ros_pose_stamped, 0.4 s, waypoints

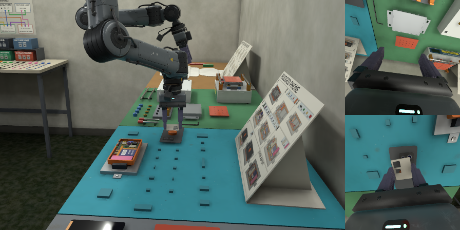R 231 -64 59, 1 0 -100, -100 -9 -1, 45. L 276 248 256, 34 0 -94, 0 100 0, 94. Base. Camera 311 -1169 458, -7 95 -31, 100 8 1
right_pose: {position: {x: 0.2313, y: -0.0639, z: 0.0585}, orientation: {x: -0.739, y: 0.674, z: -0.004, w: 0.004}}
right_gripper: {position: 0.0450}
left_pose: {position: {x: 0.2760, y: 0.2480, z: 0.2565}, orientation: {x: 0.002, y: 0.985, z: -0.001, w: 0.175}}
left_gripper: {position: 0.0940}
base: {forward: 0.0000, left: 0.0000, turn_left: 0.000}

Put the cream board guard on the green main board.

right_pose: {position: {x: 0.1603, y: -0.1331, z: 0.0576}, orientation: {x: -0.936, y: 0.352, z: -0.002, w: 0.000}}
right_gripper: {position: 0.0376}
left_pose: {position: {x: 0.2761, y: 0.2482, z: 0.2563}, orientation: {x: 0.001, y: 0.985, z: -0.001, w: 0.175}}
base: {forward: 0.0000, left: -0.0001, turn_left: 0.000}
